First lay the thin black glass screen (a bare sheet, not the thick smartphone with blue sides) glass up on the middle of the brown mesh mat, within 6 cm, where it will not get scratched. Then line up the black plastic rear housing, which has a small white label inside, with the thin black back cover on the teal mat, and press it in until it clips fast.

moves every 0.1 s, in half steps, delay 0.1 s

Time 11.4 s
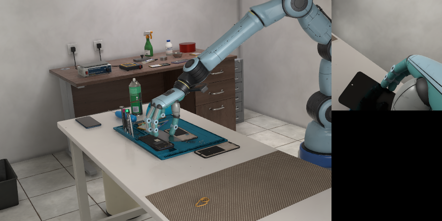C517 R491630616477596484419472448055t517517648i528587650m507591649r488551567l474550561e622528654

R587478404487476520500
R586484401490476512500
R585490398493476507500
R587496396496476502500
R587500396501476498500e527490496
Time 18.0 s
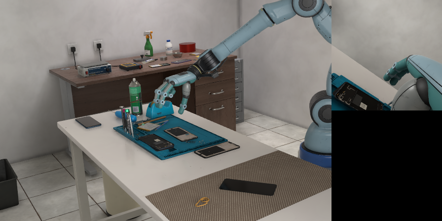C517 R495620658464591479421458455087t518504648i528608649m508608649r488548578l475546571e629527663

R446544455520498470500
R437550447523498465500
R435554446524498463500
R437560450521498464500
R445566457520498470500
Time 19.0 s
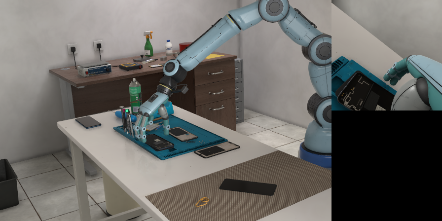C517 R478644644500600500415500448087t518504648i528608649m508608649r488548578l475546571e595530659

hold
R500500500
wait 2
R500500500t500502500i500497500m500497500
Rt500504500i500496500m500495500
Rt500504500i500496500m500495500
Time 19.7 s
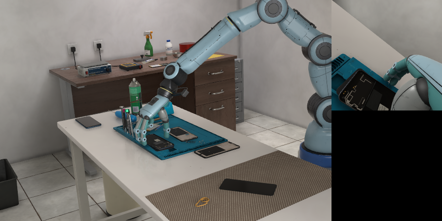C517 R479646644500600500415500448082t518505648i528605649m508605649r488548578l475546571e595531659

Rt500504500i500496500m500495500
Rt500504500i500496500m500495500
Rt500504500i500496500m500495500
Rt500504500i500495500m500495500
Rt500504500i500495500m500495500
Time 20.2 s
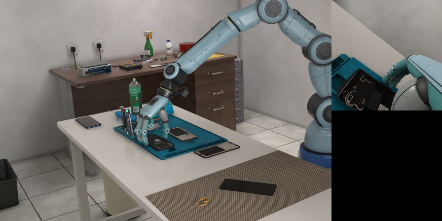C517 R479646644500600500414500448069t518511648i528599649m507597649r488548578l475546571e595531659

Rt500504500i500495500m500495500
Rt500504500i500495500m500495500
Rt500504500i500495500m500495500
Rt500504500i500495500m500495500
Rt499500500i500495500m500499500
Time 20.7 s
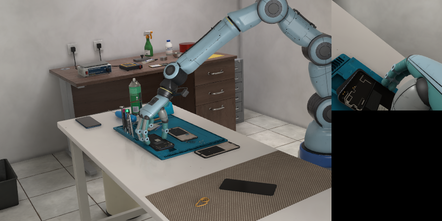C517 R479646644500600500414500448058t518515648i528591649m507592650r488548578l475546571e595531659

Ri500494500
Ri500494500
Rt500503500i500499500m500498500
Rt501508499i499498499m500496499r500500499l500501498
Rt501512499i499496499m500495499r500500496l501500497
Rt501513499i499495499l501501497
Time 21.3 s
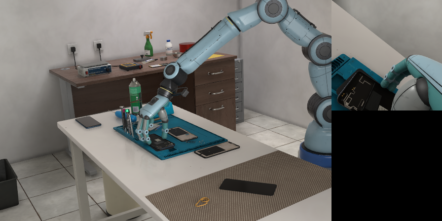C517 R479646644500600500414500448057t517515648i528587649m507591649r488548578l474547570e595531659

R500498500m500494498r500500496l501501497
Rr500500497l501501497
R500496500r500500497l500501497
R500492500r500501497l500500497
R500488500r500501497l500500497
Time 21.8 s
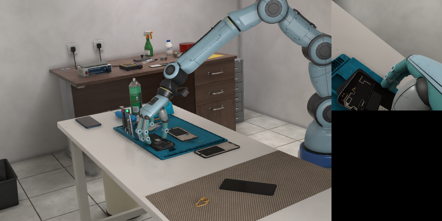C517 R479645644500600500414500448057t517515648i528587649m507591649r488548572l475548565e595530659

R500484500
R502476497500504500500r499501497l500501498
R503472492500510500500
R505470489500516500500
R505476489500516500500r500502498l500501499
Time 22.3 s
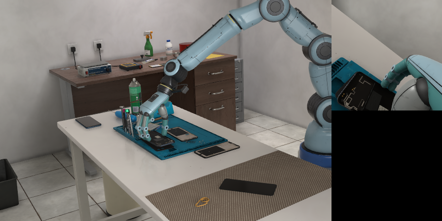C517 R479641643500600500413500451057t517515648i528587649m507591649r488550568l474549562e598528658

R503484492500512500500
hold
hold
hold
hold
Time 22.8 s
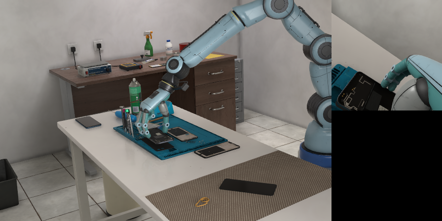C517 R479638642500600500410500457057t517515648i528587649m507591649r488551566l474550561e599527658

R500512500
R498522499500502500500
R498530499
R498530499
R500526500500502500500
R500520500
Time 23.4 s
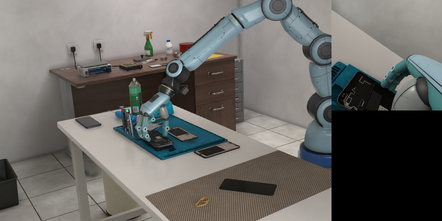C517 R479643642500600500409500458057t517515648i528587649m507591649r488551566l474550561e597529658

R500518500
R500520500
R500522500
R502528501
R502532501
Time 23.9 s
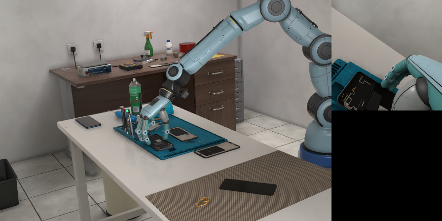C517 R479645642500600500409500458057t517514648i528587649m508590649r488551566l474550561e596529657

R502536501
hold
hold
R504524501
R504512501
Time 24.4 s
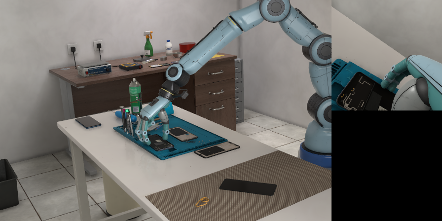C517 R478646642500600500409500459057t517513648i528586649m508589648r488551566l474550561e596530657

R504502501
R504492501
R502474501
R500460500
R500464500
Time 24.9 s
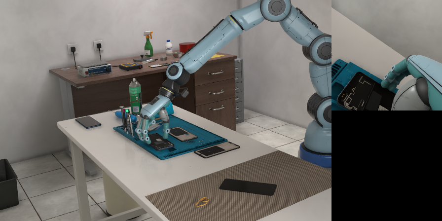C517 R479643642500600500409500458057t517515648i528587649m508591649r488551566l474550561e597528658

R500480500
hold
hold
hold
R500516500
R500532500e483504501
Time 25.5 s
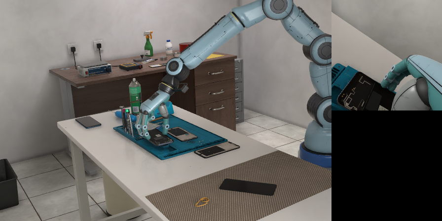C517 R479640642500600500409500458057t517515648i528587649m508591649r488551566l474550561e598527657

R500536500
R500528500
hold
R500506500
hold
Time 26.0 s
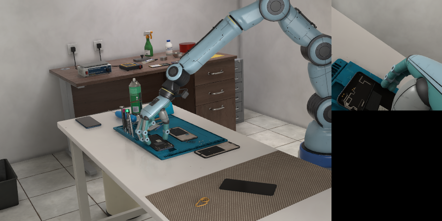C517 R479646642500600500409500458057t517515648i528587649m508591649r488551566l474550561e596529657

hold
R500500500t502511499i500497499m500496499r500500501l500500501
Rt501502500i500507500m500505500r500499502l501498503
R500498500t501492500i500517500m500514500r500499506l501499505
Rt501488500i500519500m500516500r500498506l501498505
Rt501487500i500513500
R500496500t500494500r500500503l500500502
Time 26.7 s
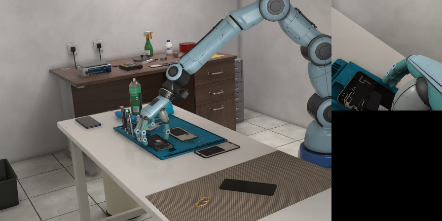C517 R479645642500600500409500458081t518506648i528605649m508605649r488549573l474547566e596528657

R500486500t500499500r500500502l500500502
R502476501r500500502l500500502
R502460501r500500502l500500502
R505448503499500502500r500500502l501500502
R524428511495500511500r500499502
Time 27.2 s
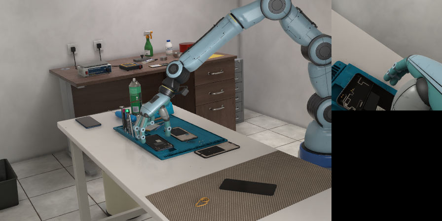C517 R479641642500600500409500458087t518503648i528608649m508607649r488549576l474547569e598526658

R545416522490500520500
R567410532486498529500r500499501l500499501e620464514
R577414536484498532500e630468513
R584416540483498537500e636478507
R583418542483500537500
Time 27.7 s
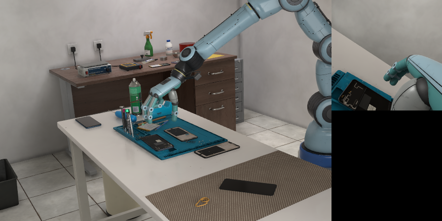C517 R490623647482598492411480458087t518503648i528608649m508607649r488548578l474546571e623520660

R571430537484500532500
R556446527488500526500
R532468516493498514500
hold
R503496502
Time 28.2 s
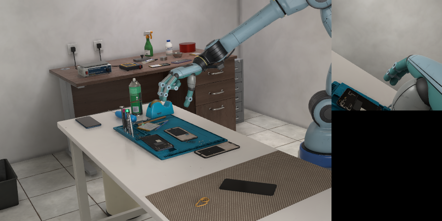C517 R502610653463591483418459461087t518503648i528608649m508607649r488548578l474546571e640520659

R503498499500500500500
hold
hold
hold
hold
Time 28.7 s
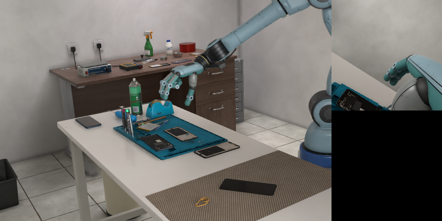C517 R502610653463591483418459461087t518503648i528608649m508607649r488548578l474546571e641520659

hold
hold
hold
hold
hold
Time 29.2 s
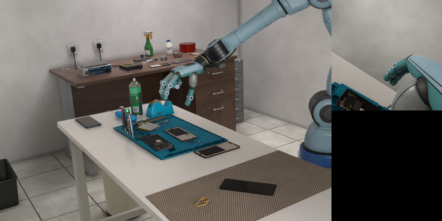C517 R502610653463591483418459461087t518503648i528608649m508607649r488548578l474546571e641520659

hold
hold
hold
hold
hold
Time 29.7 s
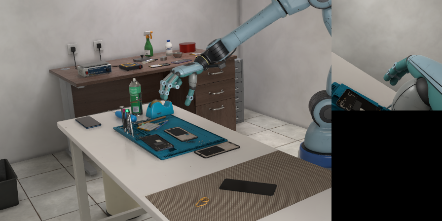C517 R502610653463591483418459461087t518503648i528608649m508607649r488548578l474546571e641520659

done
